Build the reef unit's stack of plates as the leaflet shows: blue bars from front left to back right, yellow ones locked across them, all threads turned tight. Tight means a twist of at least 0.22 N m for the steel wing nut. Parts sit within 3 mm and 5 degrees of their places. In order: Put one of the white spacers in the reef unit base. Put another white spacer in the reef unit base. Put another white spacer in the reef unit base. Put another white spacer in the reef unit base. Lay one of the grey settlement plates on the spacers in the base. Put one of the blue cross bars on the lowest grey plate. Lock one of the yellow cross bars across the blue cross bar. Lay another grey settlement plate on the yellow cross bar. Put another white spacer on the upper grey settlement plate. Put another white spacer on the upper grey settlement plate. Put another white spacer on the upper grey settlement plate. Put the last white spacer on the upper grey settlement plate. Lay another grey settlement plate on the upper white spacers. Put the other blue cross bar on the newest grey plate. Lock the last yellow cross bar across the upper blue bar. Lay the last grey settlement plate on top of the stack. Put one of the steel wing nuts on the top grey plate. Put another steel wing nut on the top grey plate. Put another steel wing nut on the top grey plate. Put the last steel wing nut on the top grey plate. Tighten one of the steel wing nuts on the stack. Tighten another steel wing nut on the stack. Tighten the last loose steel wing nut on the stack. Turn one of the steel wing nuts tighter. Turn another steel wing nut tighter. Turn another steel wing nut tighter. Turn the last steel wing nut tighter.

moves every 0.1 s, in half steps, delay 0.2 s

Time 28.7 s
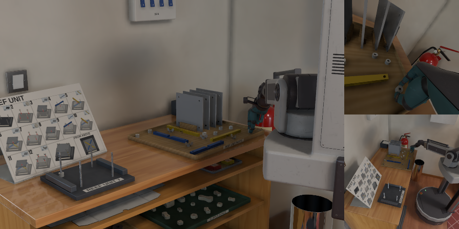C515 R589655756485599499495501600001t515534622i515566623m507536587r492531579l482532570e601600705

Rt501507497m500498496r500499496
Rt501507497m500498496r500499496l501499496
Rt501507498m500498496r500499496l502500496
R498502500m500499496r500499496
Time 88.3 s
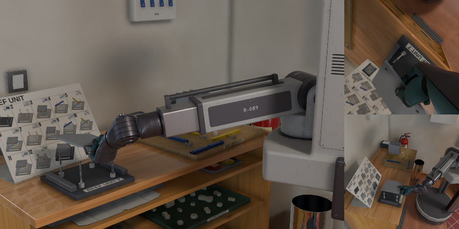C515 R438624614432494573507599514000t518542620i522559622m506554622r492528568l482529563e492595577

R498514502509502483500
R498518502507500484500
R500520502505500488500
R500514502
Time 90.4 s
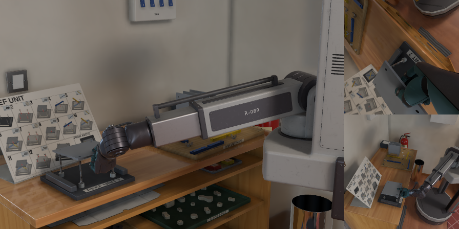C515 R438632614435499576525594522000t518542620i522559622m506554622r492528568l482529563e485602574

R500540502
R500540502
R500540502
R500532502
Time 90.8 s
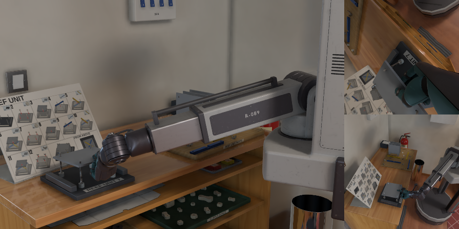C515 R438638614435499576524594522000t518542620i522559622m506554622r492528568l482529563e485607573

R500518502
hold
hold
hold
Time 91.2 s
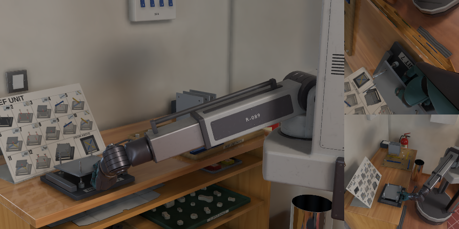C515 R438645614435499576525594522000t519542620i522559622m506554622r492528568l482529563e484613573

R502496502491500507500t501521489i499490497m499488494r500500499l501500500
R502494500483500513500t500499500i500501500m500499500r500500501l500500501
R502492498479500516500m500501500r499500500l500500501
R504494498477500518500i500501500r500500499l500501500
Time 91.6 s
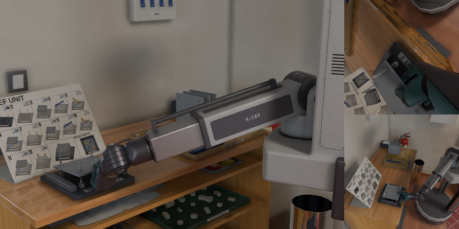C515 R438645614435500576523595520000t519542621i522559622m507554622r492528568l482529563e485612574

R506494496477502516500t500501499i500501500m499500499r500500499l501500500
R504494496477502514500t500500499i500501500m499499499l501500500
R504500494478500504500t500495499i500505500m499502498r500500501
R506506494479500492500t498490501i500509501m500506499r500500503l501501502
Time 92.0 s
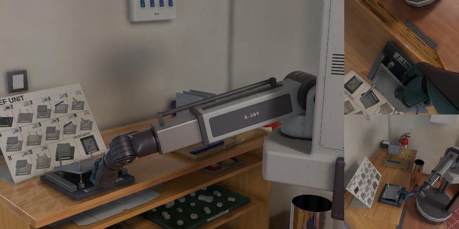C515 R439644613436505576510599503005t519540621i522561622m507558623r492529568l481529563e489608577

R504508496477500484500t497491501i501508501m500508499r499502506
R502508500477500482500r499502506l500503505
R500506502477500482500t498498501m500502499r499502505
R500508500477500482500i501500500m500501500l500502504
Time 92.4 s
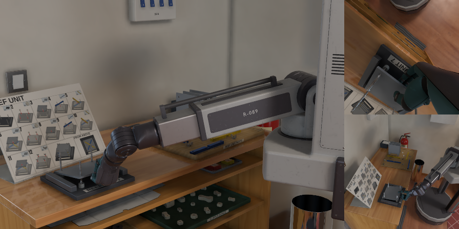C515 R440645612436517575512599488017t518534621i523568622m506564623r492529570l482529564e489603580

R500508500477500480500i500499500r500501502
R502508500479500480500i500498500l501501502
R504506496483500485500i500497500r500500501
R509502491487500489500m500498500
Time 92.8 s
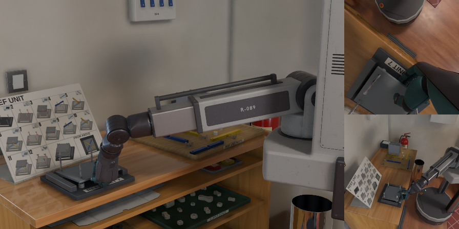C515 R441648611441541570527591469023t515530622i524570623m506567623r491531577l481531569e484597586

R515498485492500493500
R517490481m500497500
R517464483i500499500
R515436485i500498500
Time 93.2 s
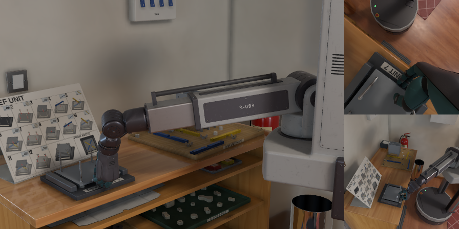C515 R442649609445552565534585461022t515530622i524568623m506568623r491531578l482532570e482595588

R513422489
R511422491
R509436493
R506456494
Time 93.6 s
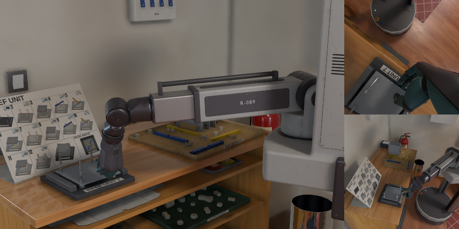C515 R446637604445553565535585460020t515530622i524566623m506565623r491531578l482532570e486585585

R502478498
R500492502
hold
hold
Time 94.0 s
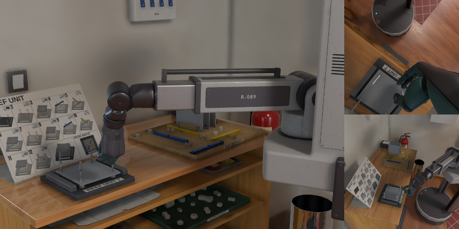C515 R448627603445553565535585460020t515530622i524565623m506565623r491531578l482532570e488576583

R500494522498516504500t500496500i500503500m500504500
R503488544495536508500i500504500
R505482565495554512500i500503500
R506476579495566516500
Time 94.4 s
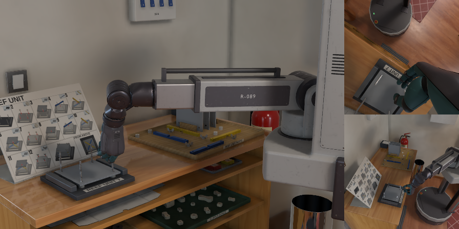C515 R448626606450552569529585457023t515529622i524567623m506567623r491531578l482532570e487576584

R508474585495572518500
R508476585495572520500
R510480585495572520500
R512480583497574520500
